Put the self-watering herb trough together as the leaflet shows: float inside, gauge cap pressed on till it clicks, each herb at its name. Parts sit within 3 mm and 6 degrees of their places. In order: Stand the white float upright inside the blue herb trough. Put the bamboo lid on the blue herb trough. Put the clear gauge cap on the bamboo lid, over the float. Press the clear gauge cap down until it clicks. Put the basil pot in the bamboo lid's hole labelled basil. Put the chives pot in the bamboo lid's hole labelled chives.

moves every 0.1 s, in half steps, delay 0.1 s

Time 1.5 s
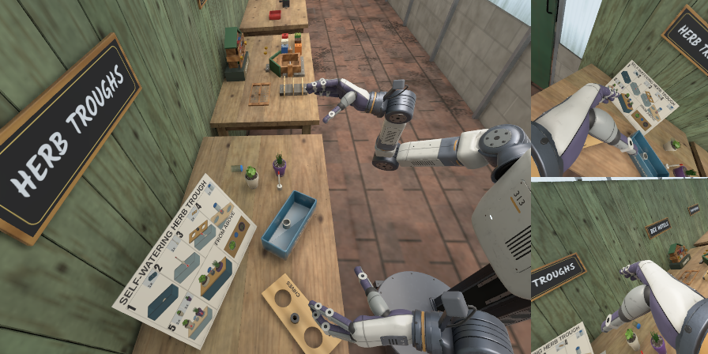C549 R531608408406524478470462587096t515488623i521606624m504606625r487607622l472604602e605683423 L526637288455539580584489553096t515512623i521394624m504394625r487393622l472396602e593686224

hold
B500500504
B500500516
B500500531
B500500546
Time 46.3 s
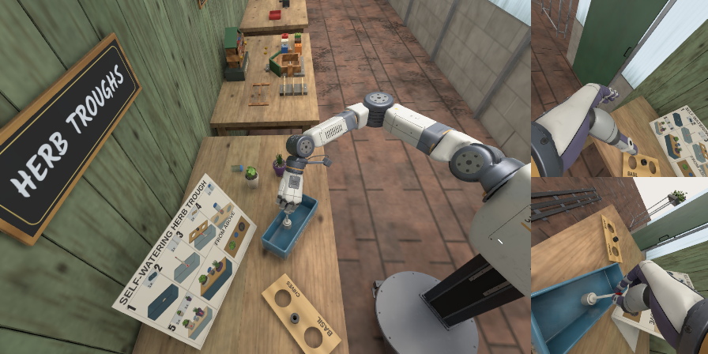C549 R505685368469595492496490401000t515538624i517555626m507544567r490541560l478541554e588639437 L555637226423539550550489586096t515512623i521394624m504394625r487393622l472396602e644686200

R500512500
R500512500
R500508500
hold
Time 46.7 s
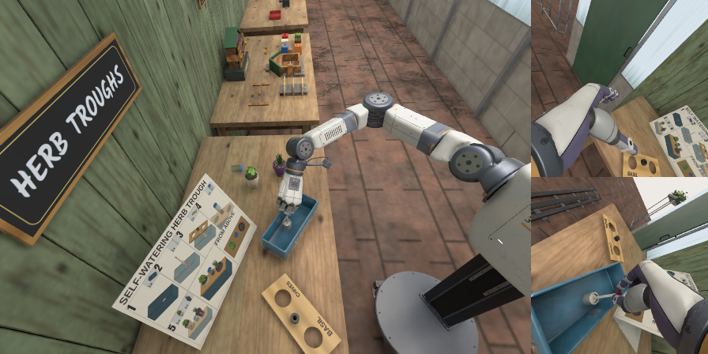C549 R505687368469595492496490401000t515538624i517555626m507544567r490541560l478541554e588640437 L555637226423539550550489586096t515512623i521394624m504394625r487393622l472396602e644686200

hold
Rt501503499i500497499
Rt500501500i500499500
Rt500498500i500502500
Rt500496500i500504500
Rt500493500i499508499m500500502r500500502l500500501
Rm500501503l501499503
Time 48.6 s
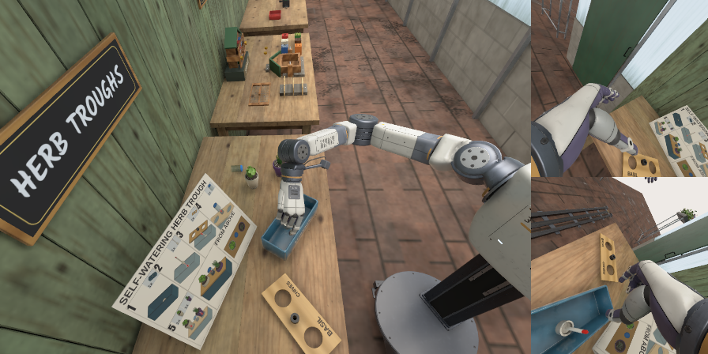C549 R505675347475596489514493401041t515508625i515585625m507543574r490540566l478539559e572652423 L555637226423539550550489586096t515512623i521394624m504394625r487393622l472396602e644686200

R503518381506468494500
R503520379506468496500
R501522379506468496500
R503524379506470496500
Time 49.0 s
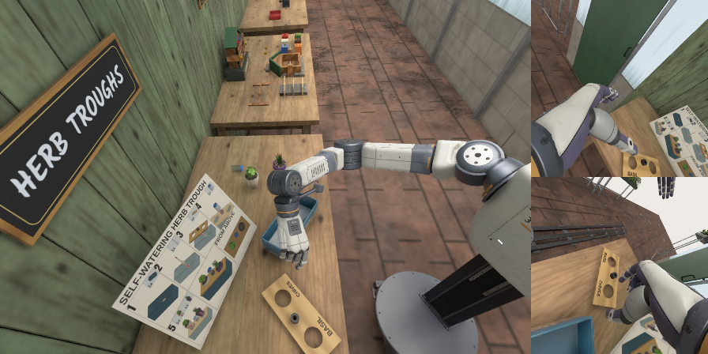C549 R506679323482598489536496407041t515508625i515585625m507543574r490540566l478539559e558659401 L555637226423539550550489586096t515512623i521394624m504394625r487393622l472396602e644686200

R503530387506472496500e464498392
R503538400507476498500
R502548421504480499500
R502554448503486499500
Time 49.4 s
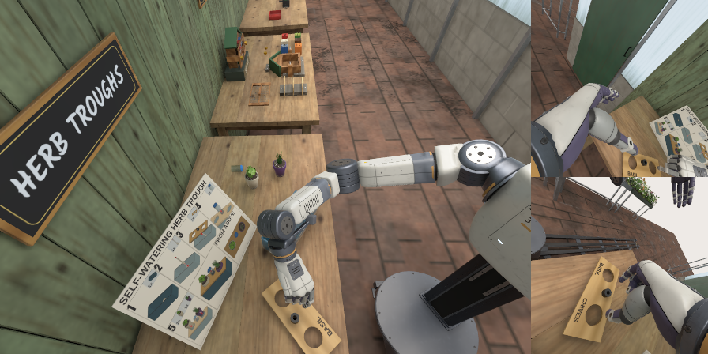C549 R507685299488599490554499416041t515508625i515585625m507543574r490540566l478539559e550659378 L555637226423539550550489586096t515512623i521394624m504394625r487393622l472396602e644686200

R500550475503492499500
R499540491
R498524499
R500510500
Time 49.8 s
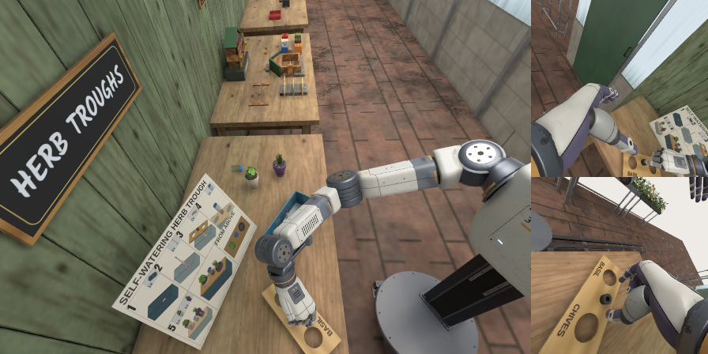C549 R507695292489599492560500420041t515508625i515585625m507543574r490540566l478539559e550662369 L555637226423539550550489586096t515512623i521394624m504394625r487393622l472396602e644686200

hold
hold
hold
Ri500501500
Rt500495501i502507501m499501512
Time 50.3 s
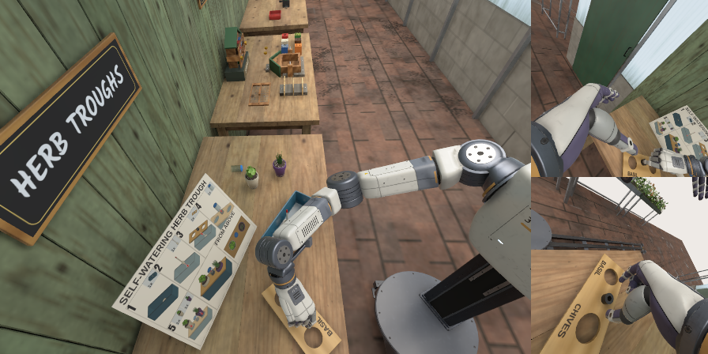C549 R507696292489599491560500420041t515508625i515585625m507543574r490540566l478539559e550663370 L555637226423539550550489586096t515512623i521394624m504394625r487393622l472396602e644686200

Rt500488501i505512501m498510532
Rt500483499i506517499m499539547
Rt501485498i506511499m501559537
Ri504508498m502545518
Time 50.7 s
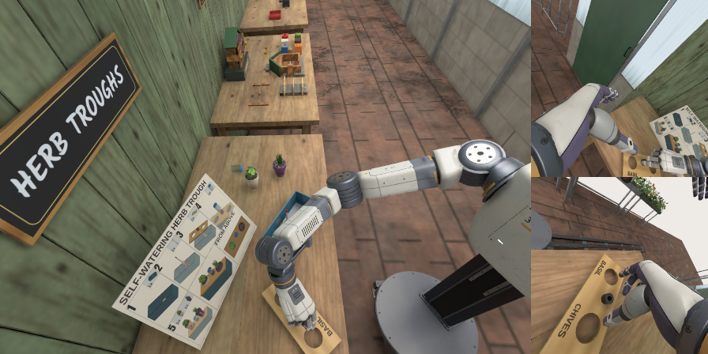C549 R507696292489599491560500420074t515494625i520601626m505565617r490540566l478539559e550663370 L555637226423539550550489586096t515512623i521394624m504394625r487393622l472396602e644686200

Rt500496499i503503499m501526502
Rm500511499
hold
hold
